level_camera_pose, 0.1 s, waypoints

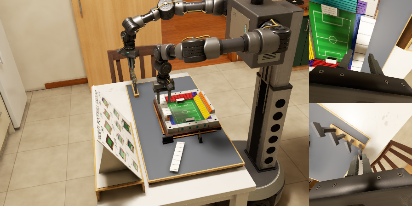R -201 909 1793, 0 100 0, -83 0 56, 12. L -3 931 1405, -1 100 0, -98 -1 -19, 47. Base. Camera 1090, -3 56 83, 100 6 0
R450727698500600500417500556012 L499733601499600500402499481047 B500500500

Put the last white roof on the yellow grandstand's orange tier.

L500732597500600500402500481054 B500500499
